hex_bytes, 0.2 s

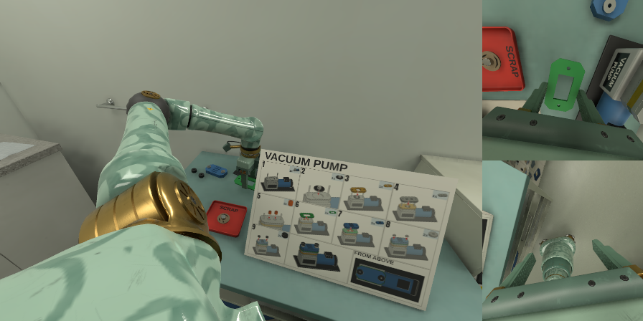R 399 332 -91, 0 100 0, 39 0 -92, 110. L 30 442 537, -1 100 2, 49 -2 87, 58. Base. Head 67 33. Camera 1354, 0 55 84, 100 0 0

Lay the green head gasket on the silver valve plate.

8008008008008008000008E98EB62280080080090E800800800800800
